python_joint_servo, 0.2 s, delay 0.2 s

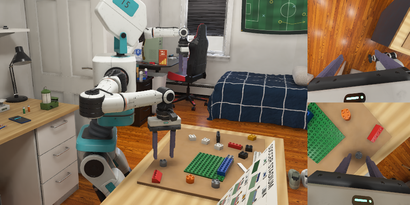R joints 95 107 -98 138 -93 89 -67, 246 -409 61, 0 0 -100, -99 -13 0, 59. L joints -34 132 38 79 124 -92 15, 478 402 267, 0 0 -100, 0 -100 0, 128. Torso joints 310. Base. Camera 87 -1510 610, 10 96 -28, 99 -10 1
right.servo_j([1.654, 1.874, -1.703, 2.402, -1.629, 1.556, -1.171])
right.gripper.move(0.059)
left.servo_j([-0.595, 2.301, 0.656, 1.384, 2.160, -1.606, 0.266])
left.gripper.move(0.128)
torso.move(0.310)
base.move(0.000, 0.000, 0.000)

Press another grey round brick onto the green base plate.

right.servo_j([1.604, 1.865, -1.762, 2.390, -1.696, 1.472, -1.160])
right.gripper.move(0.051)
